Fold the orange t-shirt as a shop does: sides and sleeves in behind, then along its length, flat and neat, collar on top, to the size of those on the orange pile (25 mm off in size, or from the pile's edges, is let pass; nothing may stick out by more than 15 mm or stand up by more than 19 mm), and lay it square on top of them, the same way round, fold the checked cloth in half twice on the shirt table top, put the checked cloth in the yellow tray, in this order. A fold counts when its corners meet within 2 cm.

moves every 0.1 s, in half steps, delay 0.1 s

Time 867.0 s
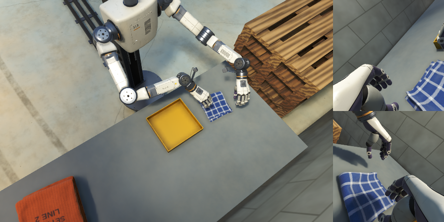C566 R567784389528595490582471451040t515519625i521575625m504574625r488575621l472577609e455750379 L615779390502595468494532595041t515481624i521426625m504426625r487425621l472423609e570754494

R503496461491472485500
R503498461492472486500
R503498461494472485500
R503500459494472482500
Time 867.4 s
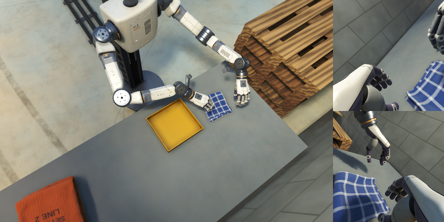C566 R568783382540591491587460471040t515519625i521575625m504574625r488575621l472577609e447747375 L615779390502595468494532595041t515481624i521426625m504426625r487425621l472423609e570755494

R504502460494472482500
R506502459495472484500
R508504458497472483500
R511506456499474482500
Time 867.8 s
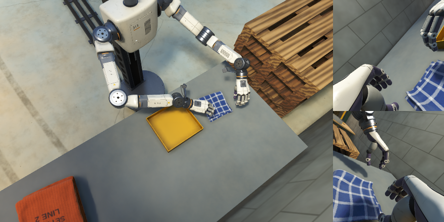C566 R569783374551586497585449490040t515519625i521574625m504574625r488575621l472577609e443743371 L615779390502595468494532595041t515481624i521426625m504426625r487425621l472423609e570755494

R510508454498474480500
R510504454498474480500
R508504458500476484500
R508504467500480488500
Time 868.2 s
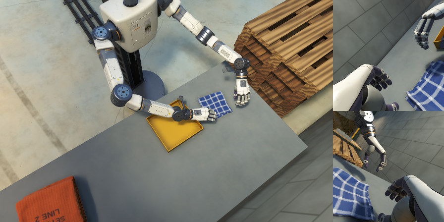C566 R572785365562578506578438506040t515519625i521574625m504574625r488575621l472577609e449729369 L615779390502595468494532595041t515481624i521426625m504426625r487425621l472423609e570755494

R506504478499484491500
R504502486500488493500
R503502494
R501502497
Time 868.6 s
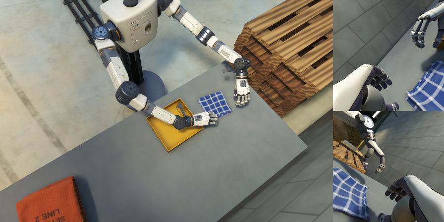C566 R573785360565574513573433513040t515519625i521574625m504574625r488575621l472577609e456728372 L615779390502595468494532595041t515481624i521426625m504426625r487425621l472423609e570755494

hold
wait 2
Rt504502500i500504500m500501500
Rt529517498i501522499m500513503r499505501l500501500
Rt549538485i503547489m500538501r498520501l497510499
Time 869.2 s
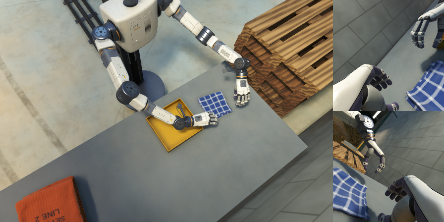C566 R573785360565574513573433513040t516519625i521575626m504575625r488575621l472577609e457728373 L615779390502595468494532595041t515481624i521426625m504426625r487425621l472423609e570755494

Rt548557468i505556479m500560490r497542496l493523494
Rt521565456i504543477m500559479r496555484l490536484
Rt492553461m500537481r497544481l491534480
Rt489529477i501508493l495520486
